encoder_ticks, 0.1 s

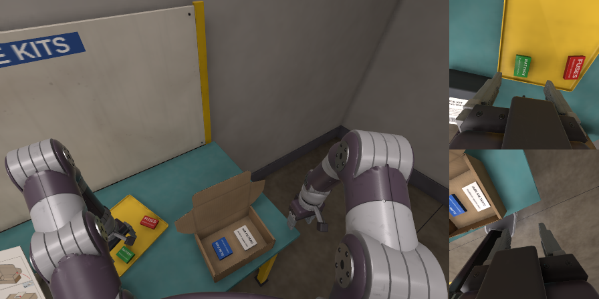R joints 11 21 39 97 1 24 -32, 401 -252 180, -1 1 -100, 34 -94 -1, 60. L joints 35 64 -11 125 45 2 -21, 340 382 87, 2 -1 -100, 86 -51 3, 91. Torso joints 798. Base. Camera 24 2 898, 72 1 -70, 2 -100 0
2173,2285,2493,3153,2061,2317,1687,60,2451,2772,1926,3468,2557,2068,1808,91,798,0,0,2048

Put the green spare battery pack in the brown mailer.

2173,2275,2490,3160,2060,2325,1687,60,2460,2773,1907,3446,2042,2120,2330,91,792,0,0,2048
